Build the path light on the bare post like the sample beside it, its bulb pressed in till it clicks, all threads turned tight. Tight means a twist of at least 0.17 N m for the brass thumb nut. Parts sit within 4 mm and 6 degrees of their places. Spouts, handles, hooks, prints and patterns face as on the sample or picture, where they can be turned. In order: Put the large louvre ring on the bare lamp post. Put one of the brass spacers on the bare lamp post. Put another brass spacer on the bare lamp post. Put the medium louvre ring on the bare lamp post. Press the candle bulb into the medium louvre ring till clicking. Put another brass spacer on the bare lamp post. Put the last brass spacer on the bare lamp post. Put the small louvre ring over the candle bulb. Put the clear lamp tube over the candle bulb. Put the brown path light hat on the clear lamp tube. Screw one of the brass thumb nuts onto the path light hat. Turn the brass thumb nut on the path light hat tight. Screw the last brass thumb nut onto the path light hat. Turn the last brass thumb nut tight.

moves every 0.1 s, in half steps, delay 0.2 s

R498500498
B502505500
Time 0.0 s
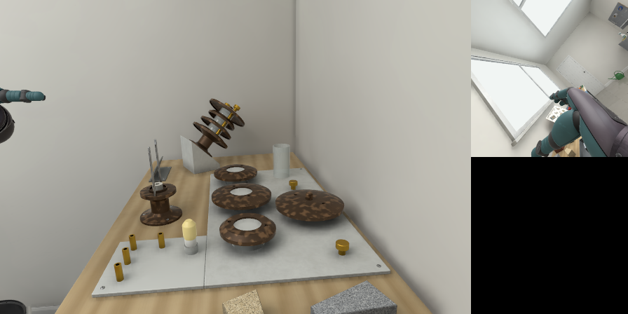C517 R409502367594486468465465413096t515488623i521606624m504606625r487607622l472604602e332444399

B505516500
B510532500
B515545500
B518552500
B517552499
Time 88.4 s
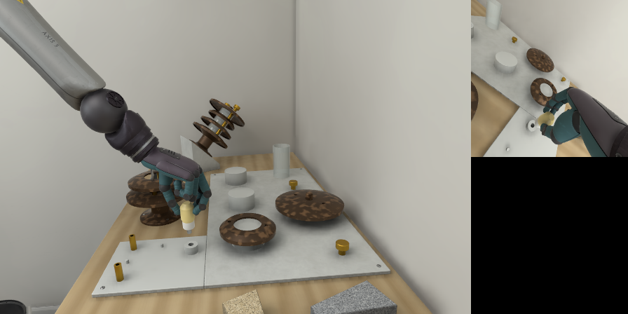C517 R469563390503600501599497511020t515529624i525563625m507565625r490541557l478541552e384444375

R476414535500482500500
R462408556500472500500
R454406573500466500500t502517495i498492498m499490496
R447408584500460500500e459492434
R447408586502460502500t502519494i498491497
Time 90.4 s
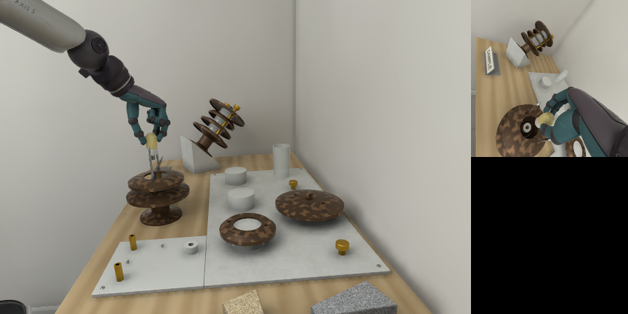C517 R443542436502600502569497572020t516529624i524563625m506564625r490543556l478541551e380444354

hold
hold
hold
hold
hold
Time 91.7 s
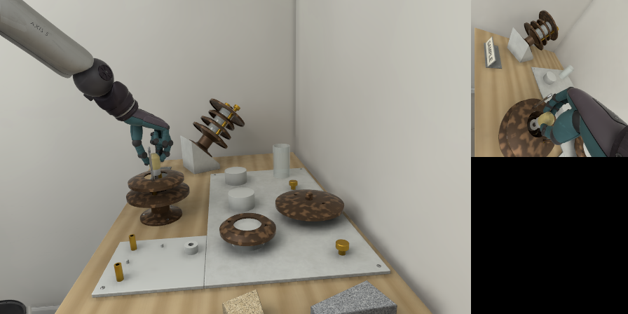C517 R443554436502600502569497572020t516529624i524563625m506564625r490543556l478541551e384445362

R498514498
R498510498
Rt500514497i499494499m500493498
hold
hold
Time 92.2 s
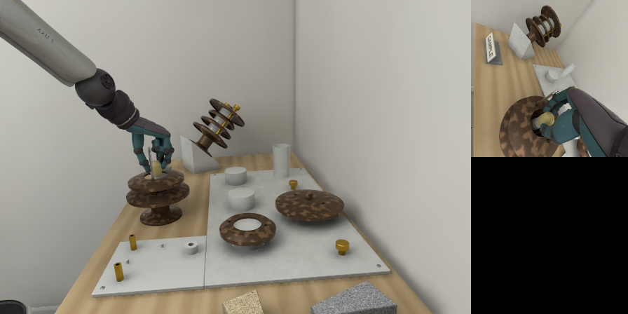C517 R443557436503600501569497572020t516529624i524563625m506564625r490543556l478541551e384445365

hold
R498504498t501516495i499492497m500491496
R498512498t502525491i498488496m500487494
R498520498t502527490i498487496m500486494
R498522498t502527490
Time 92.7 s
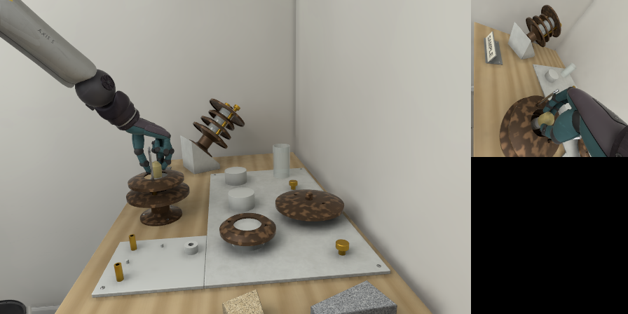C517 R443558436503600501569497572019t515529625i524563625m506565625r490543556l478541551e384445366

R498526498t503531488i497486495m499485494
R498532496t504535485i497484494m499484493
Rt504538482i497483493m499482492
R500530496
Rt505538483
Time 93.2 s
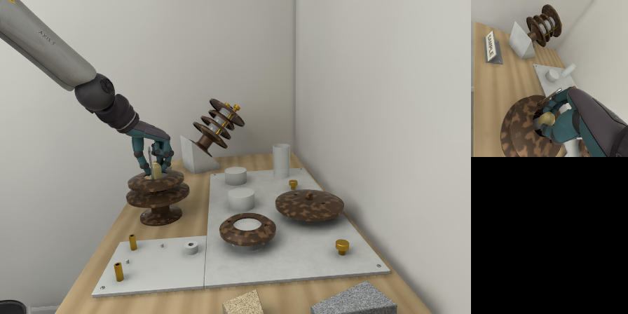C517 R443559436504600502569496572018t515529624i524561625m506564624r490543556l478541551e384444369

Ri496484494
hold
R500526496t504536485i496486495m499484494
R500518496t504532488i497488496m499486495
R500508496t503529490i498489497m500487496
R502500496t503527491i498490497m500488497
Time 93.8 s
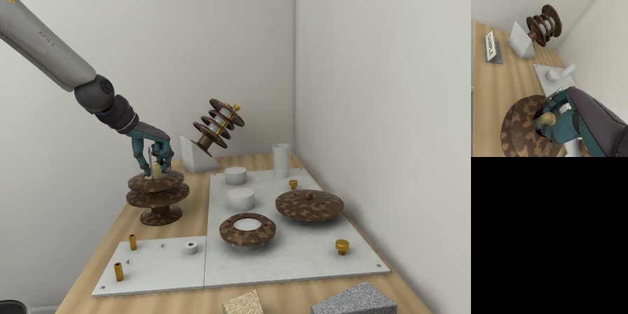C517 R443559437504600502569496572018t515529624i524561624m505564624r490543556l478541551e384444369

R500492496t503526491m500489496
R500492496t502525492i498490497m500489496
Rt502524492i498491497
Rt502523492
Rm500490496
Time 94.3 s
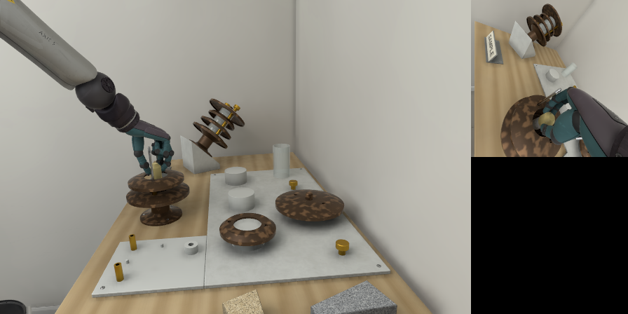C517 R443559436503600501569497572019t515529625i524562625m506564625r490543556l478541551e384445366

hold
Rt501517495i499493498m500492497
R500492498t500506499i500498499m500497499
R500490498t500499500i500501500m500501500
Rt500497500i499503500m500503500
Rt500496500i499505500m500505500
Rt500496499i499506500m500505500r500498503l500499502
Rm500502500r500497504l501498505
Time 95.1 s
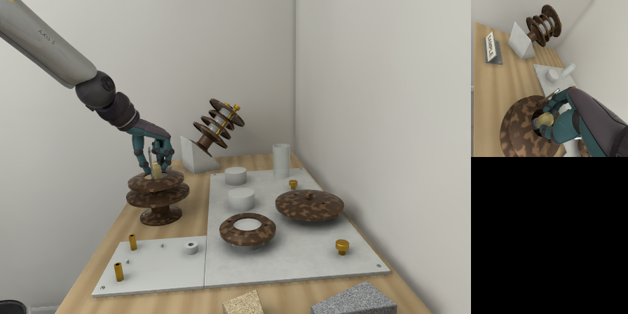C517 R443558436503600501569497572025t515526625i524565625m506566625r490543556l478541551e384444365

Rt500499500i500502500r500498507l500499504
hold
Rt500501500r500499503l500500502
R496490498t500497500i500503500m500504500r500500502
R498474498r500500502e500506464
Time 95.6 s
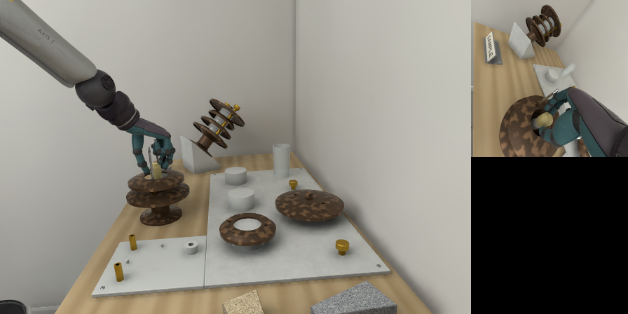C517 R443558436503600501569497572031t515523625i524570625m506570625r490540563l478540556e384444365

R498448498i500503500r500500502l500500502e494506442
R500420498t500499500r500500502e483502431
R496400484502502500500e462490432
R492396461502508502500l501500501
R488416427504518504500
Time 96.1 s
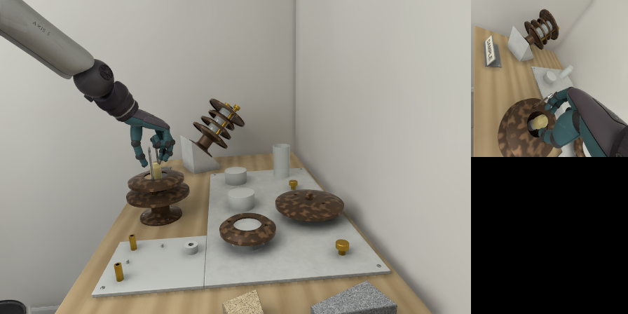C517 R443548436503600501570497572038t515520624i524573625m506573625r490540566l478540558e381444355

R482452393506528503500
R481494375509534505500l500499501
R480530371509540505500
R484556387509540505500
R489570413508536503500
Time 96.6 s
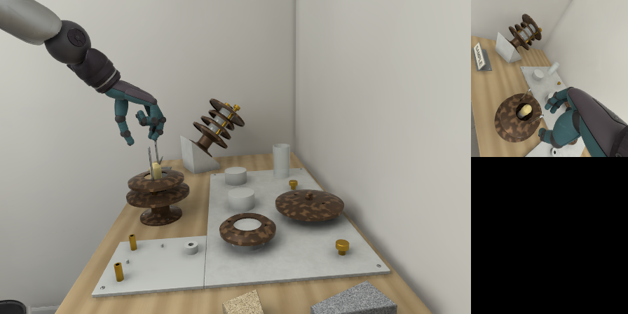C517 R441536418501600505581496559038t515520624i524573625m506574625r490540566l479539560e364438344

R489576437506530501500
R489578453506526501500
R492576463506524499500
R492574467506524499500e546502592
R494578466504524500500
